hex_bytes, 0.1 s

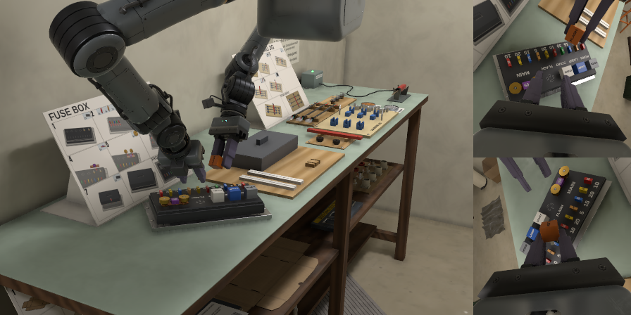R -35 532 1497, -22 78 -59, -78 22 58, 27. L -100 526 1387, 22 76 61, 97 -13 -20, 36. Base. Camera 649, 0 33 95, 100 -1 0

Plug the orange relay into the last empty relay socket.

89D83C85080D8796A7C2E8087F680A81683E8B79E0800800800
